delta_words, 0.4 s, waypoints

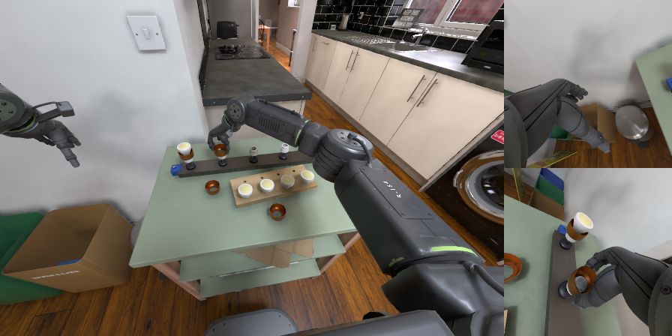R -120 396 503, 0 100 1, -90 0 44, 45, tips 13 9 105, 20 66 105, 5 66 105, -9 35 47, -18 35 43. L -446 270 329, 0 100 0, 61 0 -80, 81, tips 13 10 103, 18 -89 104, 3 -90 105, -11 -90 102, -24 -88 86. Base. Head -9 44. Camera 492, 0 70 71, 100 0 0

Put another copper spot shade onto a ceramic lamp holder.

R right 0 open 17t500493500i500510500m500510500r500499503l500498502 L right 0 tipaway 0 B500500500 E499500
